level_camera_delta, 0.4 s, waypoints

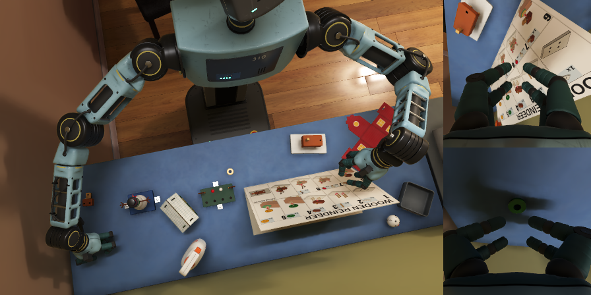R -406 1103 -158, 15 94 -30, 90 -1 44, 29, tips 19 -23 109, 19 22 109, -19 22 109, -19 -22 109. L 382 901 87, -19 96 -20, 66 -3 -75, 17, tips 18 17 131, 19 -16 131, -19 -17 131, -19 16 131. Base. Camera 1869, 0 98 18, 100 0 0

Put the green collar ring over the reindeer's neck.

R500523501499500500499t500500500i500500500m500500500r500500500 L500500500500500500499i500500500m500500500r500501500
